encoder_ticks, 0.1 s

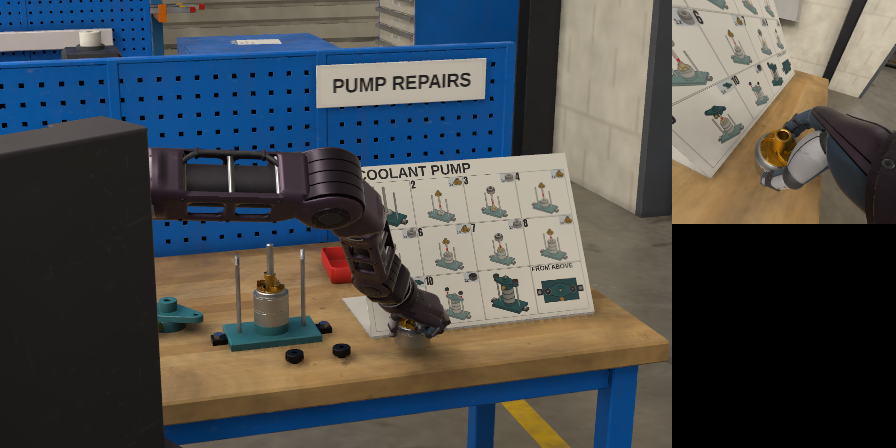R joints 89 130 -135 77 22 -20 146, -2 -727 41, 43 -25 -86, -51 -86 0, 53, tips 14 6 104, 20 71 105, 5 71 105, -8 36 47, -18 35 43. Torso joints 674. Base. Camera -1010 488 712, 67 -68 -30, -72 -70 0
3058,3526,513,2926,2299,1818,3704,53,14,6,104,20,71,105,5,71,105,-8,36,47,-18,35,43,674,0,0,2048

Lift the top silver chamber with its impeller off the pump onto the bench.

3129,3535,486,2897,2299,1811,3656,38,16,31,100,18,56,104,5,60,103,-8,35,48,-18,35,43,675,0,0,2048
